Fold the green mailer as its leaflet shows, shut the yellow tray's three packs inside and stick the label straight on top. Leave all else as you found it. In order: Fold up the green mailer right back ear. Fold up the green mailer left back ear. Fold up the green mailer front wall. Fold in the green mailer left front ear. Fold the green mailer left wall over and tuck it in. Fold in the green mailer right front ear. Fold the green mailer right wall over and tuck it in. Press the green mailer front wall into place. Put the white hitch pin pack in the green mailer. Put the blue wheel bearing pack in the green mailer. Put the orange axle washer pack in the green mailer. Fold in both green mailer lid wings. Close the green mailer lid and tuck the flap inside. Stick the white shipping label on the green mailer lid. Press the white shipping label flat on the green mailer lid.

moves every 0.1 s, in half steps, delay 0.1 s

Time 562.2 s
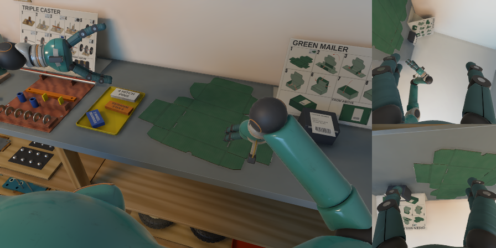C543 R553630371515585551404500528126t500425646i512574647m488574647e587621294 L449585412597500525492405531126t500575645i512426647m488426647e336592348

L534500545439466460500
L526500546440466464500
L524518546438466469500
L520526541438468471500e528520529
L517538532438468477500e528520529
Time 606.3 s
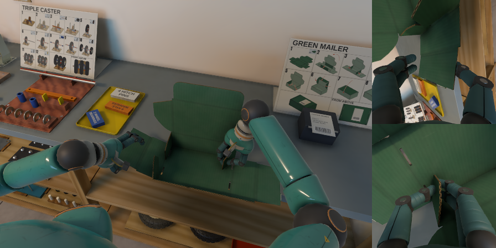C543 R541665379484598509422482560000t500497642i512511647m488508645e570622304 L463654380543568560456573449071t500545645i512457647m488457647e372648344

L537434503494496490500t500498500
L542440503490492485500
L545450503485488479500
L545460503481484474500
L538474504476484473500t500497500
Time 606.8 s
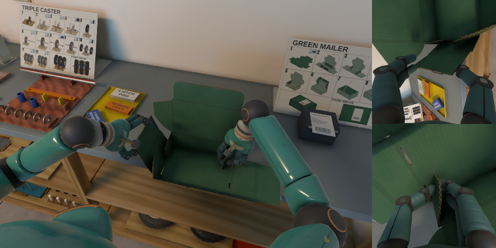C543 R541665379484598509422482560000t500497642i512511647m488508645e570622304 L474639380548567556472573437071t500546645i512457647m488457647e388646350

L534484505475484474500
L535494504475484474500
L537502500476486473500t500494500
L529530491479492476500t500492501
L518556481486498481500t500491501
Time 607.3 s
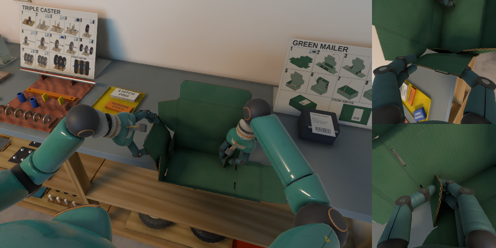C543 R543665379485598509423483561000t500496642i512512647m488506645e570622304 L480639379556568546493560420075t500549645i512457647m488457647e394652346

L505560466491502487500t500490501
L499556450492504491500t500495500i500503500m500505500
L490546437492502494500t500495500i500505500m500509500e469536452
L488534431493500495500t500495500i500506500m500510500
Rt500523486 L502522441505492493500t500497500i500503500m500506500
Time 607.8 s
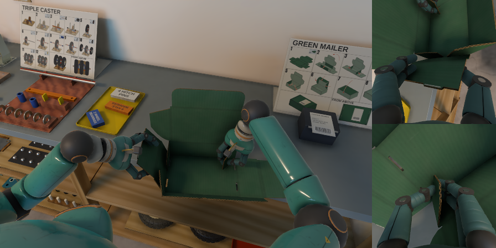C543 R542666379485598509421482559000t500497641i512511647m488508645e570622303 L478651364563566541495555417061t500538645i512461647m488458646e386662333

L517514459515486490500t500501500i500499500m500502500
L525508486515486493500t500504500
L526504515510490499500t500505500i500497500m500500501
L525502532505492503500
L521504537504494505500t500503500i500498500m500499500
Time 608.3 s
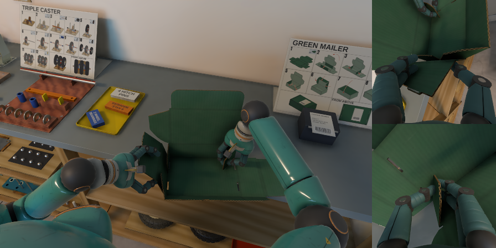C543 R542666379485598510421482559000t500497641i512510647m488508645e570622303 L482651362560559553505564423064t500541645i512460647m488460647e391665329

L521504540503494503500
L520504541503494503500
L513502531i500499500
L512502516
Lt500497501i500499500m500499500
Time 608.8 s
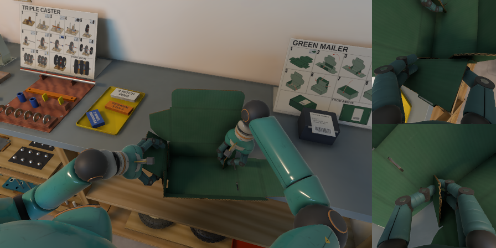C543 R542666379485598510422482559000t500497641i512510647m488508645e570622303 L485652368557561555504565424071t500546645i512459647m488459647e394663332

hold
L508502509
L506502519500502497500
L502502530500508497500t500495500
L497502537503510497500t500493500i500502500m500502500
L494502536503512497500t500492500m500503500
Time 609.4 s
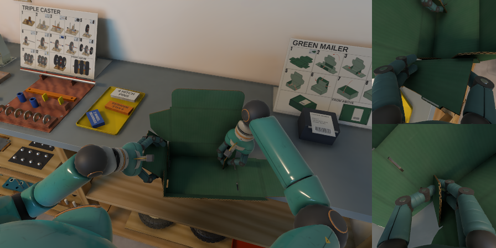C543 R542666379485598510422482559000t500497641i512510647m488508645e570622303 L484651371560561552500565424071t500546645i512458646m488458647e391662334

L494502536502512499500t500494500m500502500
L496502538499512498500t500497500
L496502538499512498500i500499500m500499500
L494504536500512500500t500499500
L495502534500512500500
